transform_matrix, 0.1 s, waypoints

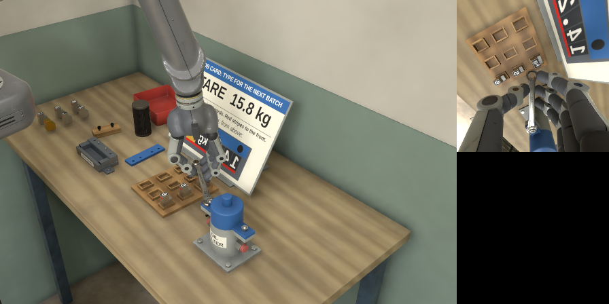R 418 -284 107, 7 -5 -100, 78 -62 8, 7, tips 0 -18 176, 30 14 177, 0 13 178, -30 14 177. Base. Camera -291 -983 818, 63 54 -56, 65 -76 0
matrix: 0.619 0.783 0.065 0.418 0.785 -0.617 -0.046 -0.284 0.005 0.079 -0.997 0.107; gripper: 0.007; thumb: 0.000 -0.018 0.176; index: 0.030 0.014 0.177; middle: 0.000 0.013 0.178; ring: -0.030 0.014 0.177
base: 0.000 0.000 0.000

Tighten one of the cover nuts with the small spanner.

matrix: 0.734 0.676 0.057 0.434 0.679 -0.732 -0.055 -0.297 0.005 0.079 -0.997 0.108; gripper: 0.000; thumb: 0.000 0.002 0.167; index: 0.030 0.005 0.174; middle: 0.000 0.004 0.174; ring: -0.030 0.003 0.173
base: 0.001 0.000 0.001
